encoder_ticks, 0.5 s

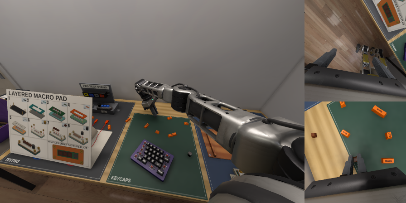R joints 75 17 -82 31 -112 103 153, 540 -300 849, -34 -28 -90, -65 76 0, 13. L joints 0 115 17 129 -60 87 -139, 297 312 1081, 0 0 -100, 0 -100 0, 110. Torso joints 411. Base. Head -29 36. Camera 117 -42 1301, 71 -39 -58, -48 -88 0
2900,2241,1119,2401,770,3220,3790,13,2050,3356,2238,3511,1361,3035,472,110,411,0,0,2048,1723,2453

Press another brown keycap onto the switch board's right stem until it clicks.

2908,2251,1121,2423,773,3235,3798,12,2050,3356,2238,3511,1361,3035,472,110,411,0,0,2048,1724,2453
